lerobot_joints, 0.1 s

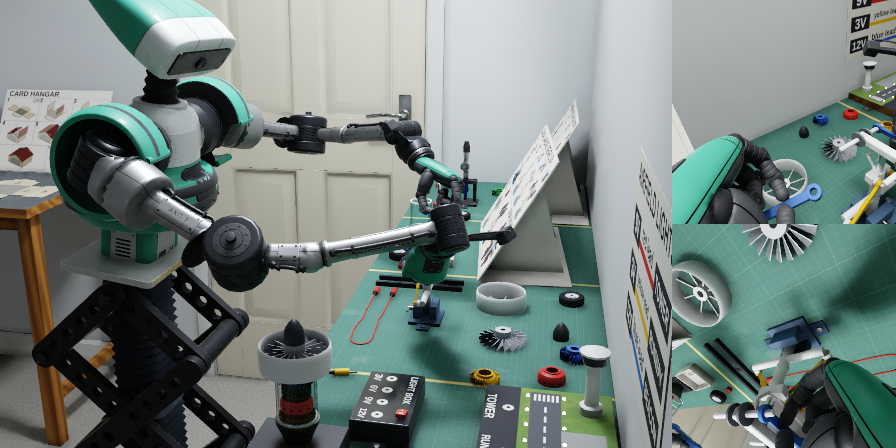R joints 70 19 -45 53 104 -99 99, 559 -19 151, -37 93 5, -8 2 -100, 0, tips 16 36 106, 19 54 109, 6 45 63, -10 43 57, -22 42 51. L joints 66 61 -56 106 81 -47 33, 563 144 158, 0 -51 -86, -96 23 -14, 0, tips 18 -36 106, 20 -55 108, 6 -45 62, -10 -43 56, -22 -42 51. Torso joints 233. Base. Camera 761 -1389 617, -25 92 -29, 97 25 -2
{"right_j1.pos": 70.1, "right_j2.pos": 19.2, "right_j3.pos": -44.6, "right_j4.pos": 53.2, "right_j5.pos": 104.2, "right_j6.pos": -98.7, "right_j7.pos": 99.4, "right_grip.pos": 0, "right_thumb_x.pos": 15.9, "right_thumb_y.pos": 36.3, "right_thumb_z.pos": 105.8, "right_index_x.pos": 18.6, "right_index_y.pos": 54.5, "right_index_z.pos": 108.7, "right_middle_x.pos": 6.4, "right_middle_y.pos": 45.1, "right_middle_z.pos": 63.2, "right_ring_x.pos": -10.5, "right_ring_y.pos": 42.9, "right_ring_z.pos": 56.5, "right_little_x.pos": -21.8, "right_little_y.pos": 41.9, "right_little_z.pos": 51.2, "left_j1.pos": 65.8, "left_j2.pos": 61.0, "left_j3.pos": -55.7, "left_j4.pos": 106.2, "left_j5.pos": 80.9, "left_j6.pos": -46.6, "left_j7.pos": 33.3, "left_grip.pos": 0, "left_thumb_x.pos": 18.0, "left_thumb_y.pos": -35.6, "left_thumb_z.pos": 106.0, "left_index_x.pos": 19.5, "left_index_y.pos": -54.6, "left_index_z.pos": 108.0, "left_middle_x.pos": 6.4, "left_middle_y.pos": -45.2, "left_middle_z.pos": 62.4, "left_ring_x.pos": -9.7, "left_ring_y.pos": -42.9, "left_ring_z.pos": 56.1, "left_little_x.pos": -22.0, "left_little_y.pos": -41.5, "left_little_z.pos": 50.6, "t1.pos": 232.7, "forward.pos": 0.0, "left.pos": 0.0, "turn_left.pos": 0.0}

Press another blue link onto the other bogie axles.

{"right_j1.pos": 70.1, "right_j2.pos": 19.4, "right_j3.pos": -44.6, "right_j4.pos": 53.2, "right_j5.pos": 104.1, "right_j6.pos": -99.0, "right_j7.pos": 99.3, "right_grip.pos": 0, "right_thumb_x.pos": 15.9, "right_thumb_y.pos": 35.3, "right_thumb_z.pos": 105.8, "right_index_x.pos": 18.6, "right_index_y.pos": 55.5, "right_index_z.pos": 108.7, "right_middle_x.pos": 6.4, "right_middle_y.pos": 45.1, "right_middle_z.pos": 64.2, "right_ring_x.pos": -10.5, "right_ring_y.pos": 42.9, "right_ring_z.pos": 57.5, "right_little_x.pos": -21.3, "right_little_y.pos": 41.9, "right_little_z.pos": 51.0, "left_j1.pos": 65.8, "left_j2.pos": 61.0, "left_j3.pos": -55.7, "left_j4.pos": 106.3, "left_j5.pos": 80.8, "left_j6.pos": -46.7, "left_j7.pos": 33.4, "left_grip.pos": 0, "left_thumb_x.pos": 18.5, "left_thumb_y.pos": -40.3, "left_thumb_z.pos": 103.4, "left_index_x.pos": 20.0, "left_index_y.pos": -51.0, "left_index_z.pos": 105.9, "left_middle_x.pos": 6.4, "left_middle_y.pos": -44.4, "left_middle_z.pos": 63.0, "left_ring_x.pos": -9.9, "left_ring_y.pos": -42.3, "left_ring_z.pos": 55.8, "left_little_x.pos": -21.7, "left_little_y.pos": -41.5, "left_little_z.pos": 50.6, "t1.pos": 232.6, "forward.pos": -0.1, "left.pos": -0.1, "turn_left.pos": 0.0}
